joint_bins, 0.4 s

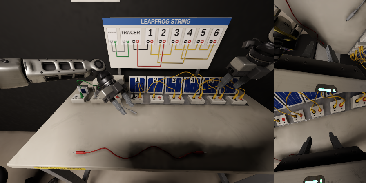R joints 130 70 -118 97 98 -85 25, 467 -392 217, 26 0 -97, 0 -100 0, 59. L joints 99 34 -108 87 145 -69 93, 414 43 132, -40 -59 -70, 83 -56 0, 43. Torso joints 431. Base. Head 0 37. Camera 127 -1 438, 80 0 -60, 0 -100 0

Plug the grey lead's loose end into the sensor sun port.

128 128 128 128 128 129 128 136 128 128 128 129 128 128 128 101 128 128 128 124 128 128
